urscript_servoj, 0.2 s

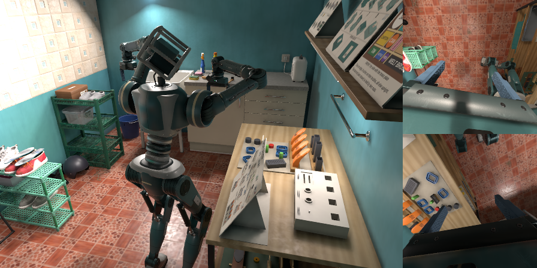R joints 116 38 -92 108 -67 96 -109, 398 -128 349, 0 0 -100, 0 100 0, 110. L joints 147 -11 110 101 35 79 106, 316 475 411, 0 0 -100, 0 -100 0, 110. Torso joints 389. Base. Camera -1051 -834 870, 79 45 -43, 49 -87 -3
servoj([2.0207, 0.6588, -1.6117, 1.8815, -1.1607, 1.6827, -1.9023]) # right
rq_move(0) # right
servoj([2.5727, -0.1840, 1.9114, 1.7613, 0.6067, 1.3760, 1.8445]) # left
rq_move(0) # left
set_torso([0.389])
set_base([0.000, 0.000, 0.0000])

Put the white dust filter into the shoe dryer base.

servoj([2.0245, 0.6649, -1.6091, 1.8919, -1.1573, 1.6833, -1.8974]) # right
servoj([2.5797, -0.1891, 1.9076, 1.7694, 0.6035, 1.3765, 1.8405]) # left
set_base([0.021, 0.004, -0.0012])
